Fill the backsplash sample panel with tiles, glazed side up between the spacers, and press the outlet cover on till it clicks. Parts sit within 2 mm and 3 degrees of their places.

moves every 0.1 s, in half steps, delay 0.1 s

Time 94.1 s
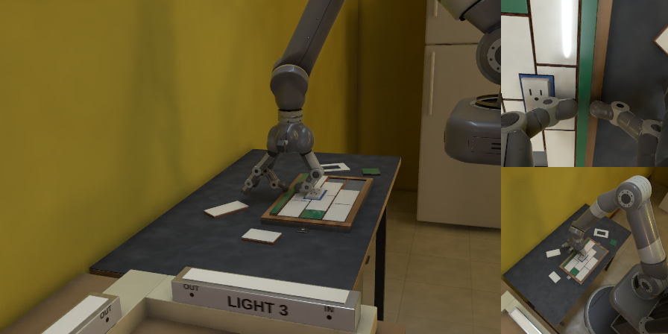C517 R517609559499600501407499535014t500480658i530612667m500517661r470612667e570456553

hold
R500492500r500502499
R500482500t500496500m500504500r500501499
R492468498500504500500t500488501i500502498m500512500r500502498e519484497
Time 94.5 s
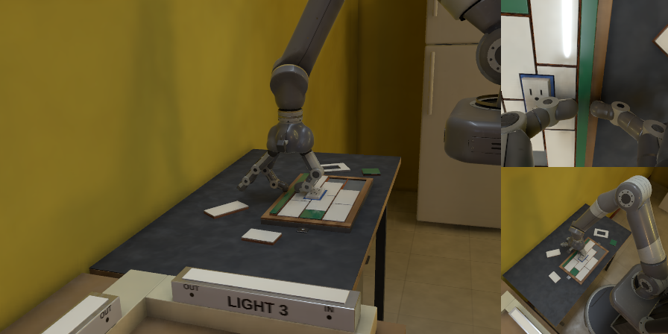C517 R517608559499600501407499535014t500480658i530621660m500517661r470621660e570456552

R480460493500510500500t500485500i500503497m500515499r500501499e516484491
R460470485500518500500t500488500r500503497e497496486
R440482478500524500500i500502498r500503497
R418494472500532500500r500505496
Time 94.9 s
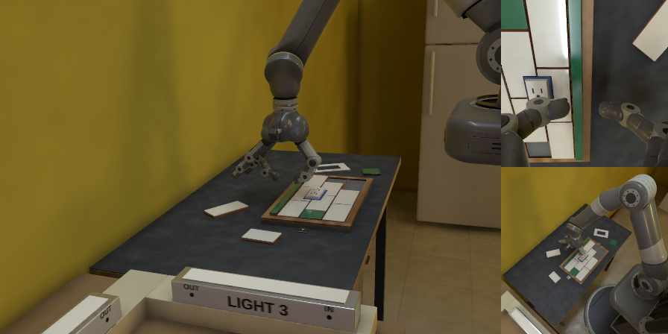C517 R512601558499600501410498543040t500468658i530623658m500531660r470619662e572453550

R404500466500540500500i500501499
R397508463500542500500r500507494
R400514463500540500500
R417518470501536502500
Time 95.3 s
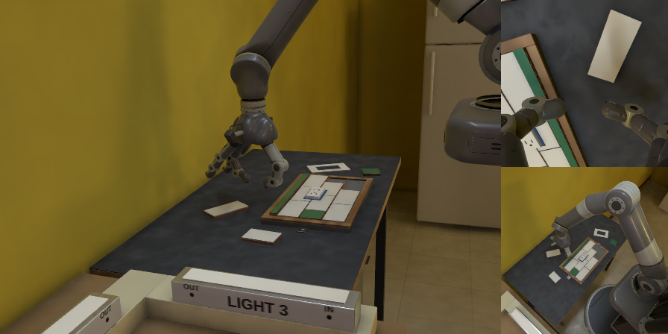C517 R492601551500600501425499566045t500464658i530624657m500533660r470622660e561460544

R436518478501528502500r500501499
R458512486501516502500
R476510493501508502500
R489506497499504503500
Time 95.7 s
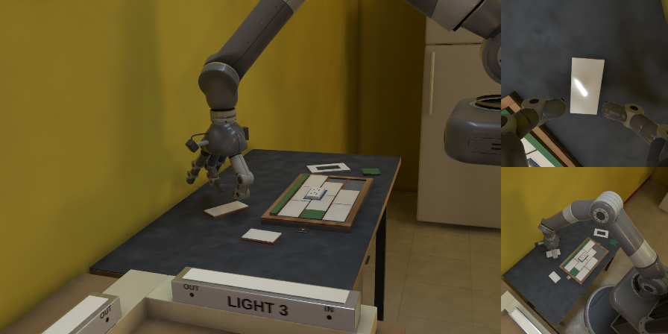C517 R478605545500600501441499581045t500464658i530624657m500533660r470624657e551469539

hold
R503498501501500502500
hold
R500500500
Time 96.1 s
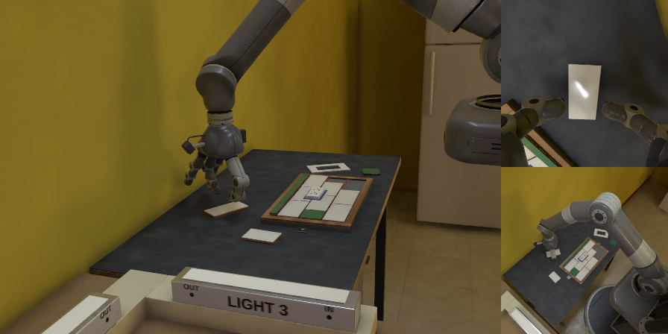C517 R477605545499600501443499582045t500464658i530624657m500533660r470625657e550470539

R500504500
R500518500
R502534499
R502534499
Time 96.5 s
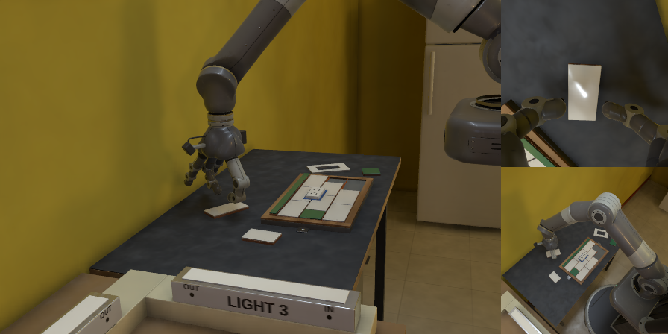C517 R477607545499600501443498582045t500464658i530624657m500533660r470625657e549471539

R501522502
R501512502
R501508502
hold
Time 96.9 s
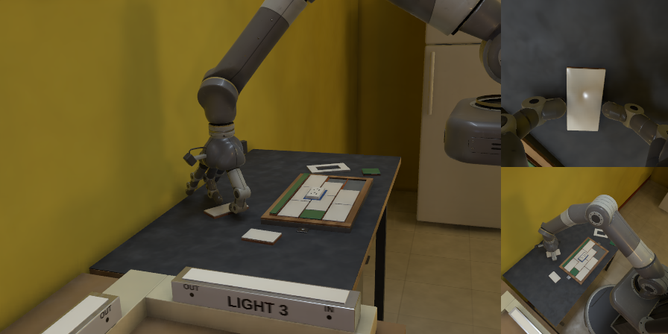C517 R477613545499600501443498582045t500464658i530624657m500533660r470625657e547474539

R500500500
Rt500503499m500496500
Rm500495500
hold
Rt500506500m500495500
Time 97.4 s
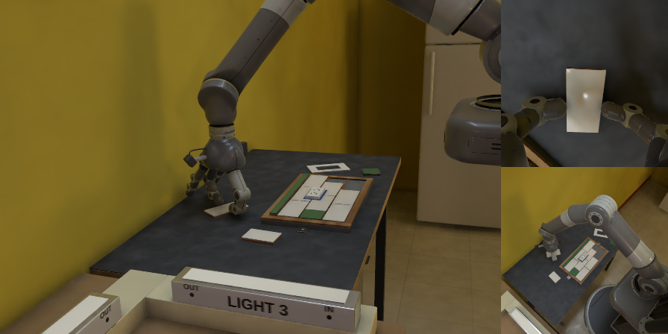C517 R477613545499600501443498582041t500466658i530624657m500530660r470625657e547474539

Rt500501500m500499500
Rt500502499i500496504m500497499r500497503
Ri500494505r500495504
R500492500t500503499i500493506m500496498r500494505
R500484500i500493506r500495504
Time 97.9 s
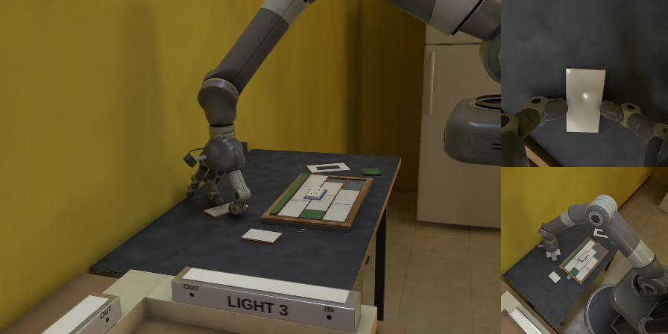C517 R477613545499600501443498582040t500467658i530620661m500529660r470621660e547474539

R500486500i500492506r500494505
Ri500495504r500494504
Ri500499501
Ri500499501
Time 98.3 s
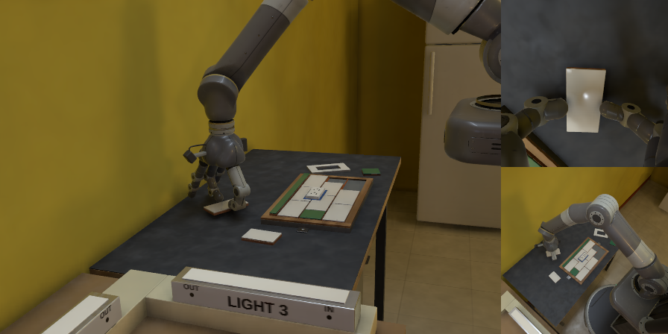C517 R477611545499600501443498582039t500467658i530613666m500530660r470614666e548473539

R503496501i500500499r500498502
R508480502498506501500i500502498
R516462505498516501500i500501499
R534454511500530500500i500497502r500500499
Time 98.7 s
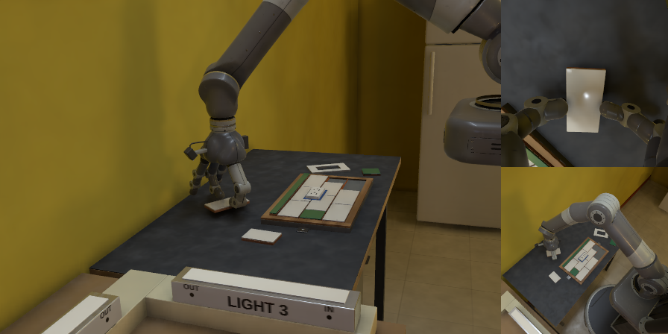C517 R478608545499600501446499584039t500467658i530614665m500530660r470612667e549471539

R552460515502544499500r500502498
R568476520500560500500r500501499
R580492525499572498500r500499501
R584500529499576498500e531466494
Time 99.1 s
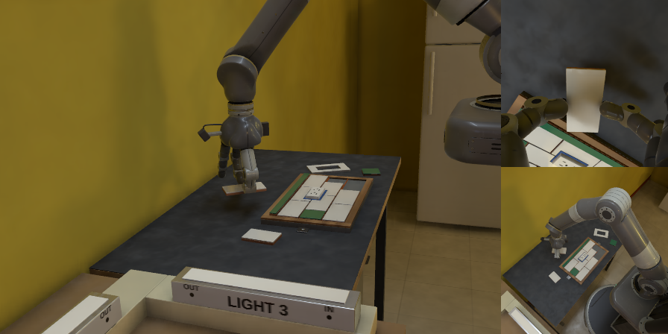C517 R490601549499600502481498598039t500467658i530611668m500530660r470613666e557461536

R586500528499576498500e533468493
R586498528499576498500e531470490
R585498526501576497500e528472489
R584500525501576497500
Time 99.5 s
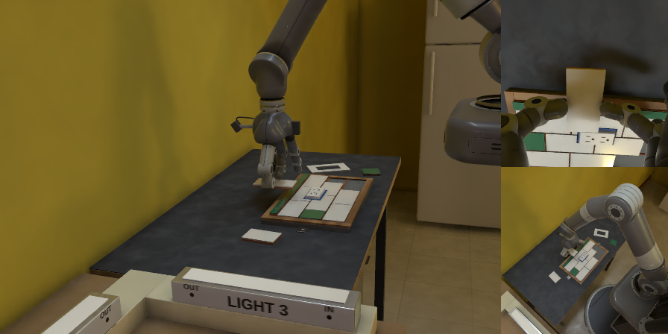C517 R509601555500600501540499592039t500467658i530610668m500530660r470611668e564454534

R585500526500576500500
R585500526500576500500
R586500528501576497500
R586500528501574497500
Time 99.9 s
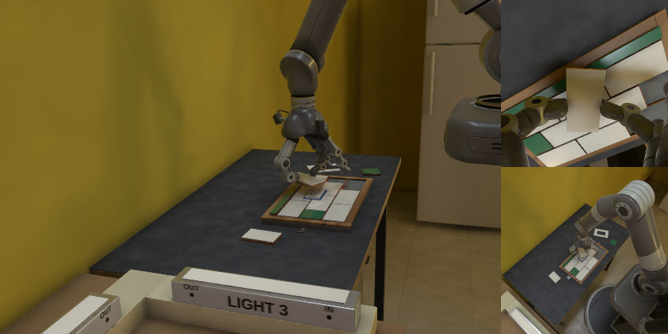C517 R528601561501600500584499554039t500467658i530610668m500530660r470611668e570448533

R585500526499574498500
R585506526499576498500
R583512527499574498500
R572516522500562500500
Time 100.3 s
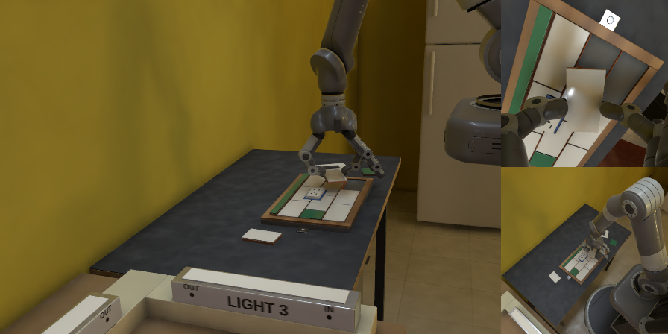C517 R547602567501600499600499498039t500467658i530610668m500530660r470611668e575445534

R555514518502548499500
R535510510501530497500
R519508506499516498500
R508504502500508500500
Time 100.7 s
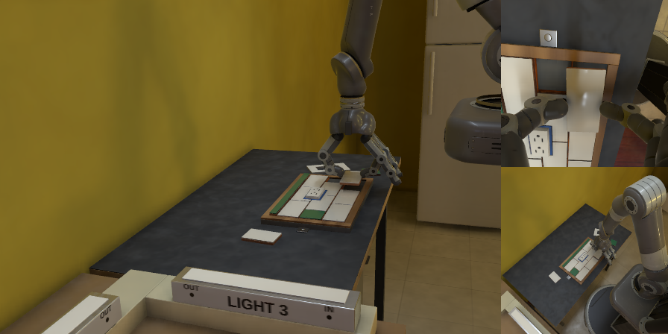C517 R557605570501600498594498466039t500467658i530610668m500530660r470611668e577445537

hold
hold
R500500500
R500502500
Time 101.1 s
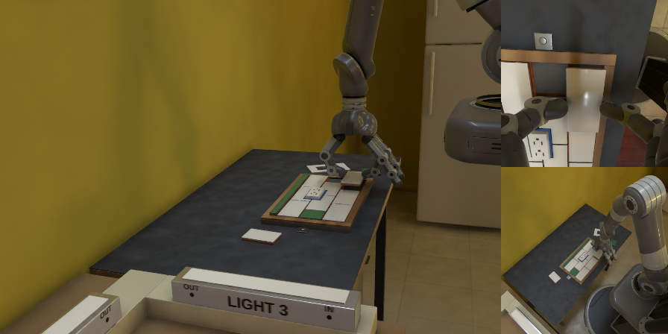C517 R558605570501600498593498464039t500467658i530610668m500530660r470611668e577445538

R500508500
R500514500
R500514500
R500512500
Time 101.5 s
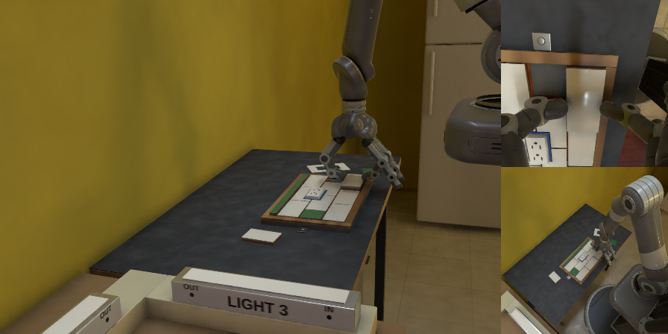C517 R558608571501600498593498464039t500467658i530610668m500530660r470611668e576446539

R500508500
R500506500t500502499m500497499
Rt500501500m500499500
Rt500499500m500501500
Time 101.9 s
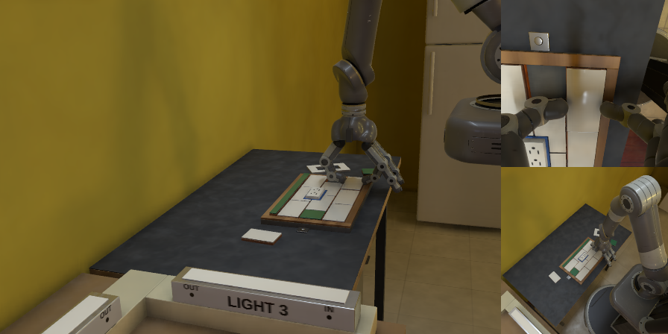C517 R558609570501600498593498464040t500467658i530610668m500530660r470611668e574448540

Rt500497500m500502500
Rt500496500m500503500
Rt500497500i500504497r500504497
Rt500499500i500509494r500509493
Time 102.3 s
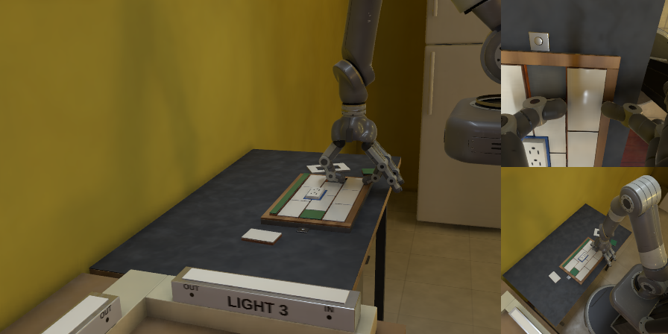C517 R558609570501600498593498464044t500465658i530610668m500532660r470611668e574448541

Ri500511492r500511492
Ri500509493r500509493
Ri500505495r500506495
Ri500504496r500503497
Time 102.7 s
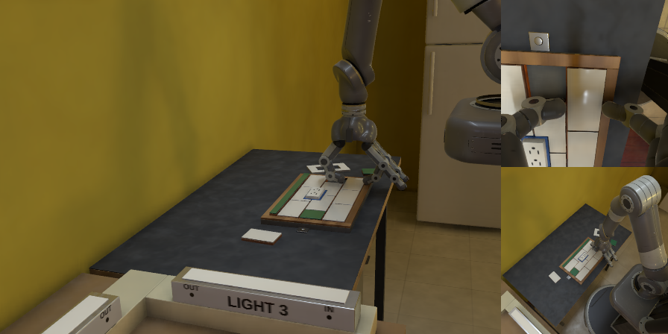C517 R558609571501600498593498464045t500464658i530621660m500533661r470622660e574448541

Ri500504496
hold
Rr500501499
R500492500
R501482502
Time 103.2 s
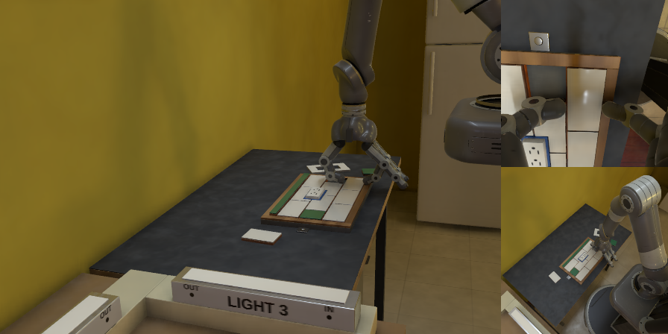C517 R558609570501600498593498464045t500464658i530621661m500533661r470624657e574448541

R509468513502496499500e526480488
R518462529502492499500e534478495
R530468554500488500500e533486514
R541482578500484500500
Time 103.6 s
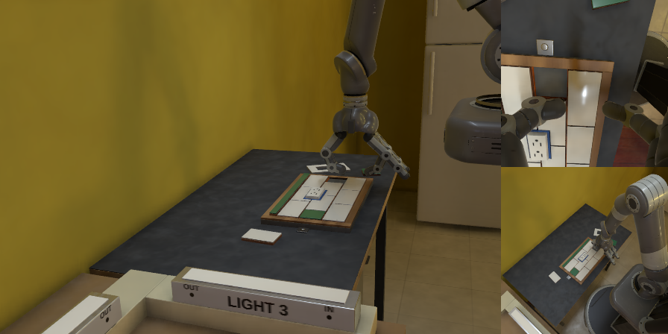C517 R560603574501600499594499467045t500464658i530621661m500533661r470624657e579444539

R550496596500480500500
R554508603500478500500
R548516592500480500500
R540518574502484499500
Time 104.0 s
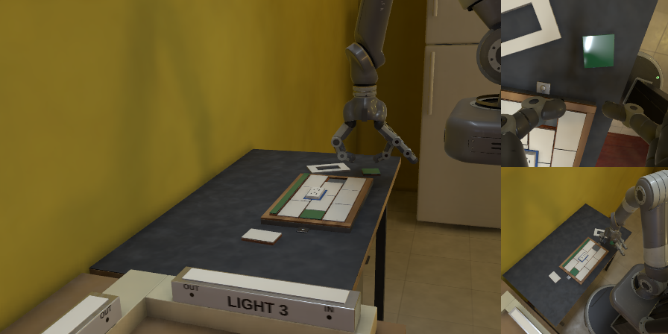C517 R570602593501600499598499481045t500464658i530621661m500533661r470624657e585445550

R527516549502490499500
R514512526502494499500
R507506512
hold
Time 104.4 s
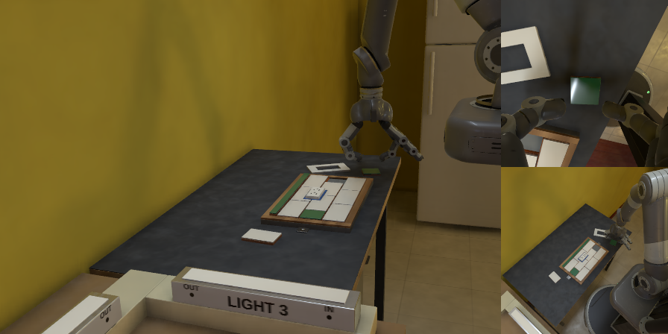C517 R577605605502600499600498490045t500464658i530621661m500533661r470624657e586449559

R500500500
hold
R499504498
R499518498
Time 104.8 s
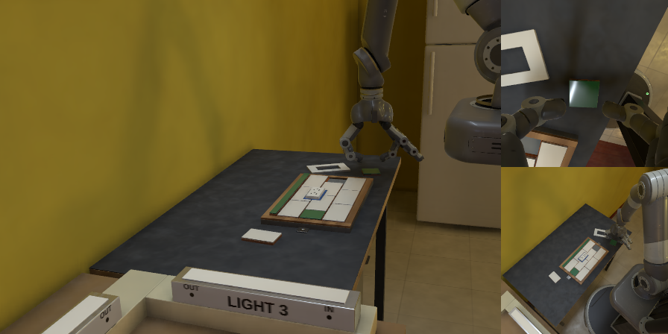C517 R577605605502600500600498491045t500464658i530621661m500533661r470624657e586449559

R500532500
R500532500
R500522500
R500512500
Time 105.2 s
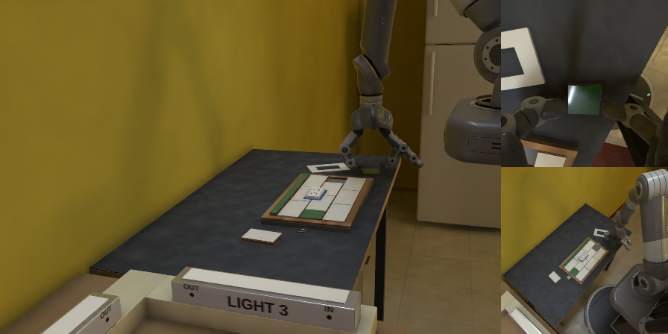C517 R577611605502600500600498491045t500464658i530621661m500533661r470624657e585453563

R500506500
R500504500
hold
hold
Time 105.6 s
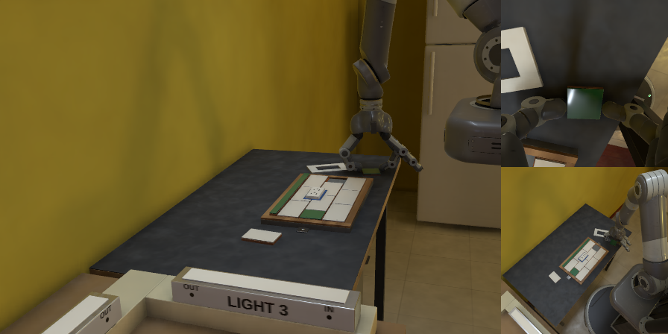C517 R577613605502600500600498490045t500464658i530621661m500533661r470624657e584454565

Rt500503500i500504496m500495500
hold
Rt500503500m500494500
Rt500506500m500494500
Rt500501500m500498499
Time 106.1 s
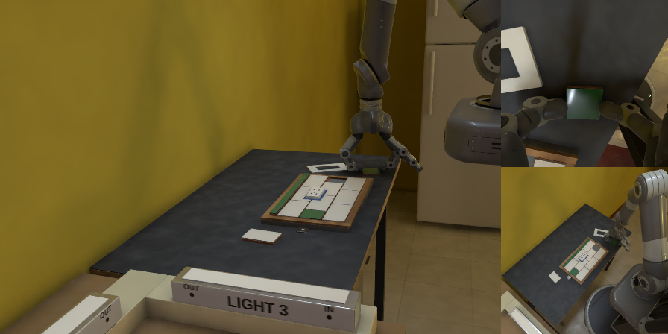C517 R577613605502600500600498490039t500467658i530620661m500529661r470624657e584454565

Rt500502499i500502498m500496498r500496503
R500500500i500500499r500494505
R500492500i500499501r500493505
R500484500r500495504
Ri500501499r500495504
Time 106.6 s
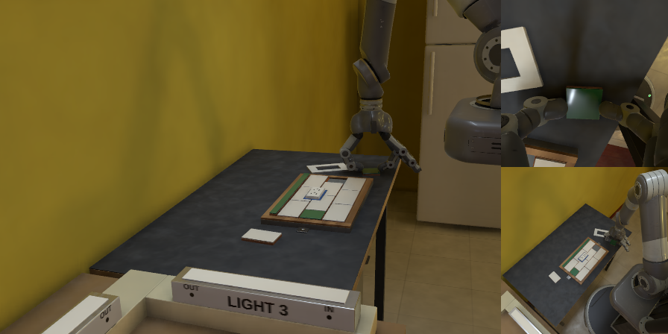C517 R577612605502600500600498490039t500467658i530616664m500529661r470619661e584454564

R500496500
Ri500499500r500496504
Ri500497502r500495503
R499496498i500496503r500496503
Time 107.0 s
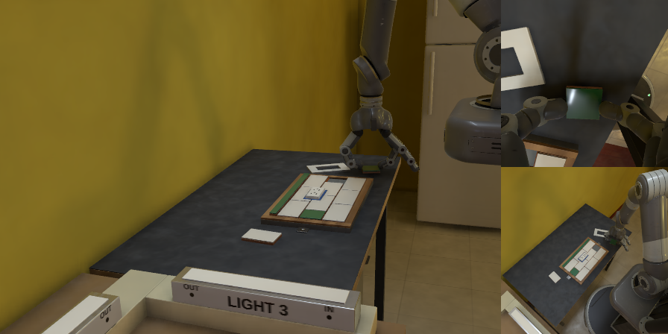C517 R577611605502600500600498490039t500467658i530617664m500529661r470615665e585453563

R495480496500494500500t500503499i500495504r500498501
R491462491500486500500
R479456482500472500500
R466462471500456500500i500500499r500499500e517472465
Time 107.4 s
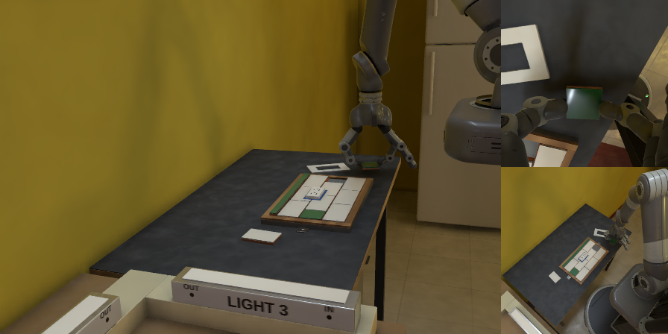C517 R576606604502600500600498495039t500467658i530612667m500529661r470611667e586450559

R456478461500442500500
R448492455500432500500i500500499
R445500453500428500500
R445504453500426500500
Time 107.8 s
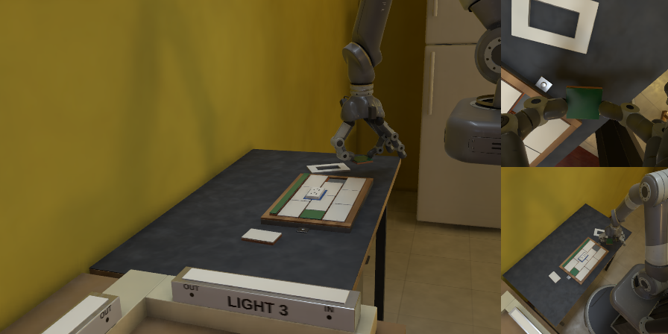C517 R567601596501600501593498537039t500467658i530611667m500529661r470610668e588445553

R445508453500426500500
R445512455500430500500
R453514460498442501500
R465514469499454503500
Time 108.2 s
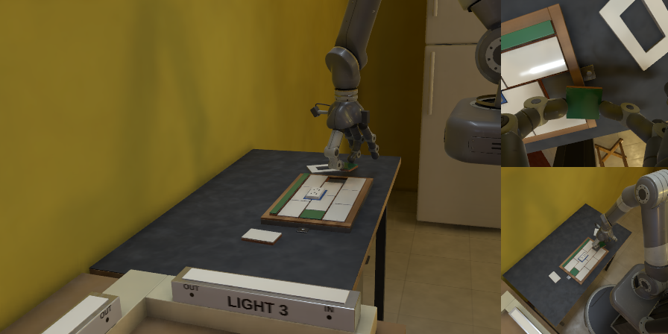C517 R554603586501600502559498581039t500467658i530611667m500529661r470610667e584446551

R478510480499470503500
R489506488500484500500
R494504497500494500500
hold
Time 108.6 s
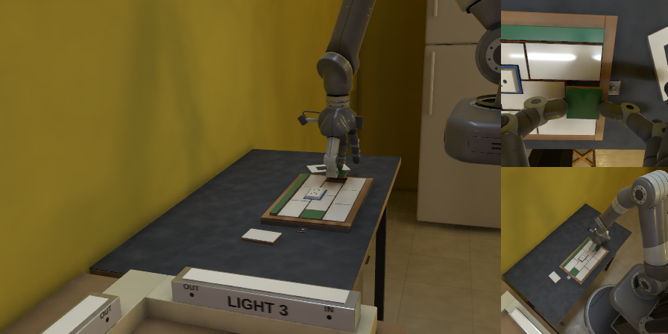C517 R549605581500600502536498593039t500467658i530611667m500529661r470610667e582447551

hold
R500498500500500500500
hold
R500500500
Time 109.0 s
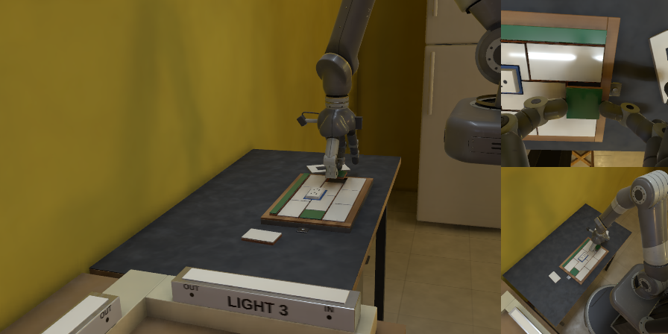C517 R548605581500600502536498593039t500467658i530611667m500529661r470610667e582448551

R502508499501500502500
R502514499501498502500
R502514499
R500512500
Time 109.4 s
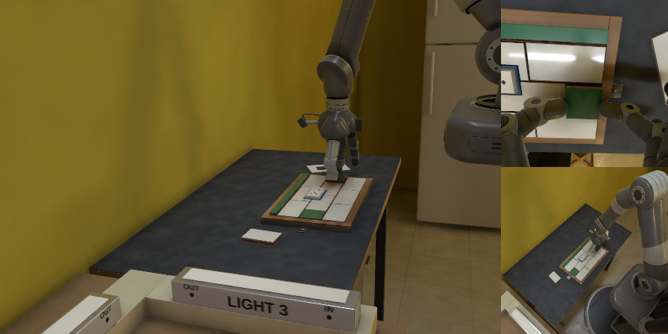C517 R549607581499600502535498594039t500467658i530611667m500529661r470610667e581448552

R500510500
R500506500t500502499i500500501m500498499
Rt500501500i500500501m500499500
Rt500499500i500499500m500501500
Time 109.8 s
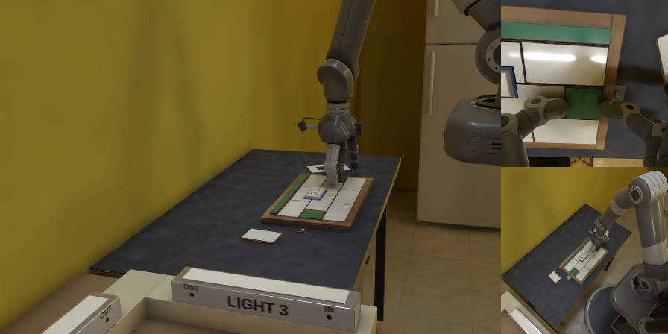C517 R549609581499600502535498594039t500467658i530611667m500529661r470610667e580450553

Rt500497500i500499500m500502500
Rt500496500m500504500
Rt500498500i500505496m500504500r500505497
Ri500509494r500509494
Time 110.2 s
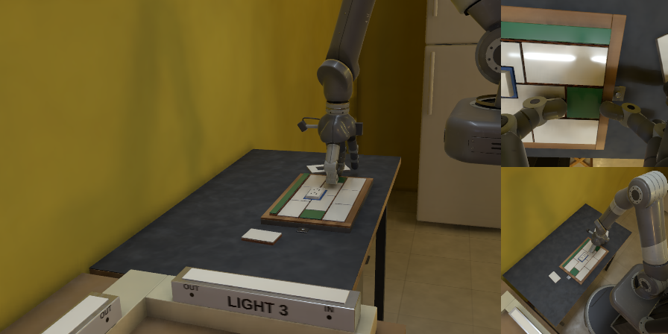C517 R549609581499600503535498594043t500465658i530610667m500531661r470610667e580450553

Ri500511492r500510493
Ri500509493m500500499r500509493
Rt500501500i500506495r500506495
hold
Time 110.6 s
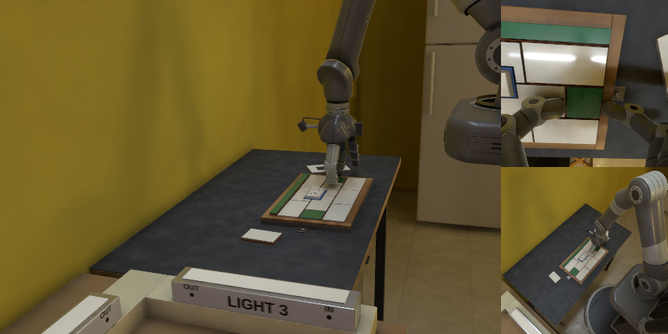C517 R549609581499600503535498594046t500464658i530621660m500533661r470620661e580450553

Rr500502498
Ri500501499
Rr500501499
R500492500
R501482502
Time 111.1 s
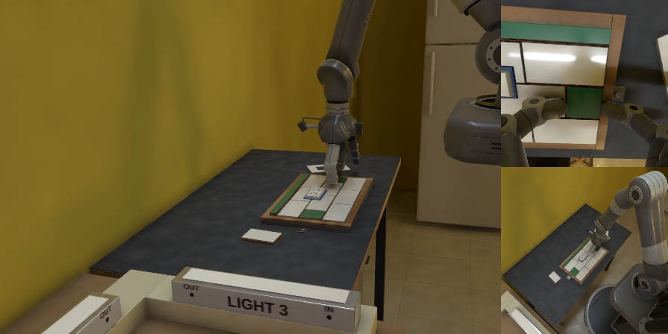C517 R549609581499600502535498594045t500465658i530624657m500533660r470624657e580450553

R502468512500494500500
R502462529500488500500t500502500m500496500
R501468552499480498500t500510500m500488500
R500482571499470498500t500513500m500488500
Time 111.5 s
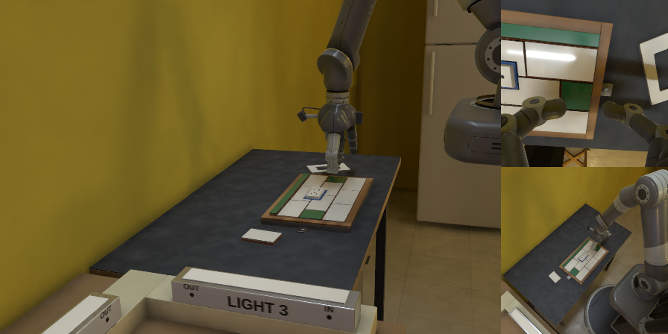C517 R549602585499600503529498596042t500466658i530624657m500531660r470624657e584446552

R501500586499464498500t500503499i500500501m500499499
R503514592499462498500t500502499i500497503m500500499r500496504e517532568
R502518583499466498500t500501500i500500501m500497500r500501500
R501518568500472500500m500496501
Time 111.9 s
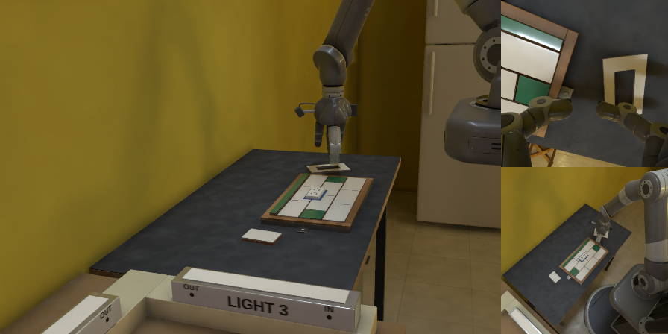C517 R549603604500600502502498600029t500473658i530623658m500525659r470623658e588450563

R500516546500480500500t500504500m500496501
R501512527500490500500t500501500m500499500
R501506511502496499500t500502499i500499501m500497499r500498501
Rt500499500i500502498m500499500r500501499
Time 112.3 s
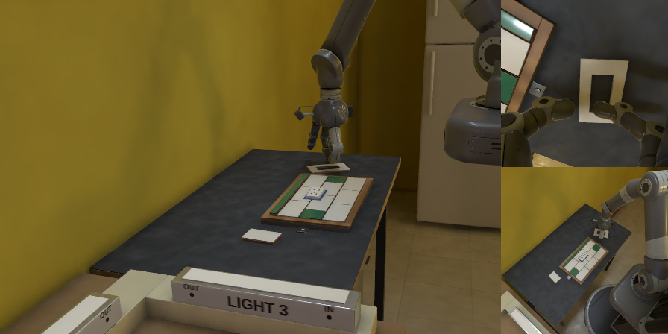C517 R549606613500600501489499599022t500476658i530623659m500521660r470623658e590456571

R499500498t500501499i500499500m500497499r500500499
Rt500502500i500502498m500500501r500505496
R500504500t500502499i500502498m500498499r500503497
R500518500501500502500t500502500i500505496m500501500r500505495
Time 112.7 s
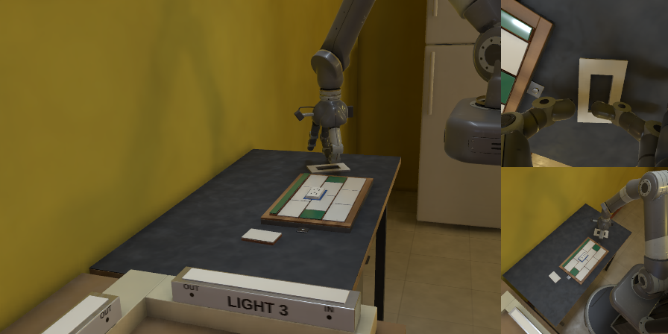C517 R549606613500600502489498599019t500477658i530620661m500519660r470620661e589456571

R500532500i500505496m500501500r500505496
R501532502
R498522501
R500514500
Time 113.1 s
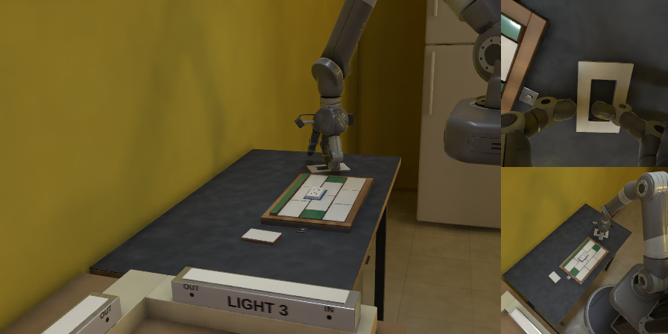C517 R549612613500600502489498599018t500478658i530624658m500519660r470622659e587459573

R502508499
hold
R500500500
Rt500504500m500496500r500502498
Rt500505500m500495500
